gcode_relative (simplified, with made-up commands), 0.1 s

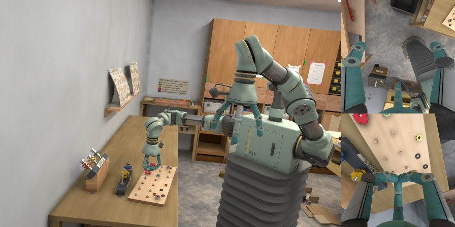R 401 -439 116, 0 0 -100, 27 96 0, 0, tips 0 -7 133, 7 4 133, -7 4 133. L 562 113 504, 0 0 -100, 0 -100 0, 142, tips 0 82 147, 71 -41 147, -71 -41 147. Base. Camera 1254 513 711, -69 -69 -22, -72 69 10

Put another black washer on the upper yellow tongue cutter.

T1 G91 G1 X-6.6 Y9.6 Z-7.9 A0.0 B0.0 C0.0 S16.0
T1 M100 (thumb) 0.0 -5.3 0.2
T1 M100 (index) 5.0 2.9 0.1
T1 M100 (middle) -5.0 2.9 0.2
